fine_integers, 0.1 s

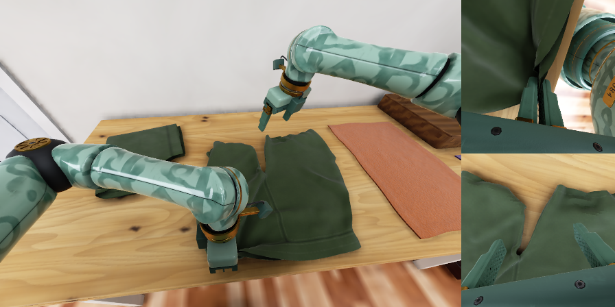R 623 -187 937, 23 9 -97, 43 -90 1, 90. L 301 -3 812, -20 -1 -98, -98 1 20, 4. Base. Head -6 46. Camera 210 -8 1235, 69 -7 -72, -10 -100 0
62278,-18665,93724,-30003,-6839,-3821,8953,30065,-306,81233,21078,-21195,-2011,439,0,0,0,-993,7988

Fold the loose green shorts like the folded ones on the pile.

61423,-17787,94555,-30082,-5570,-3812,8953,30057,-295,81237,21070,-21182,-2031,0,5,8,0,-992,7982
